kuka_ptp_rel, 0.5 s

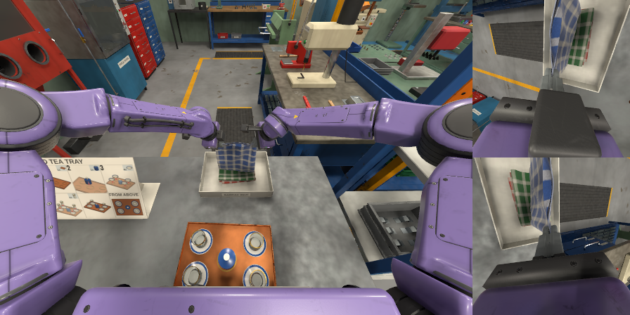R joints 124 25 46 95 94 42 -52, 610 -81 1059, 42 25 -87, 88 14 46, 3. L joints 129 17 38 94 -57 -37 -30, 609 73 1060, 43 -21 -88, -88 12 -46, 3. Torso joints 832. Base. Head 0 50. Camera 128 0 1543, 64 0 -77, 0 -100 0

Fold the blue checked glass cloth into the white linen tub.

R: PTP_REL {A1 -0.30, A2 1.28, A3 -2.67, A4 7.93, A5 -2.70, A6 -2.15, A7 7.01}
R: GRIP(0.0)
L: PTP_REL {A1 0.35, A2 -0.51, A3 -2.76, A4 7.91, A5 -3.62, A6 3.87, A7 5.50}
L: GRIP(0.0)
